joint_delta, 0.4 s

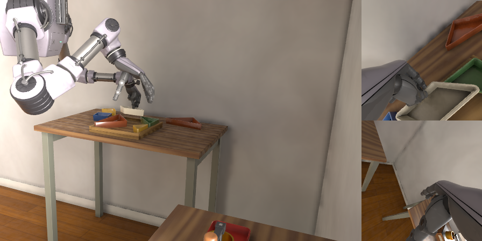R joints 12 46 137 -147 107 -159, 391 -297 302, -4 -24 -97, 100 2 -5, 96, tips 15 -12 123, 26 105 124, 5 106 125, -16 106 122, -40 102 103. L joints -8 43 101 19 -79 66, 399 543 105, -11 -16 -98, -54 -82 19, 0, tips 15 -40 124, 21 -54 125, 5 -52 125, -12 -42 56, -28 -39 51. Torso joints 595. Base. Camera 394 -1389 489, 15 96 -23, 99 -14 5

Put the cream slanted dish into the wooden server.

R500499500500500500500 L483480492456548486500t506465481i498519491m500517490r500501501l500500500 B500500500
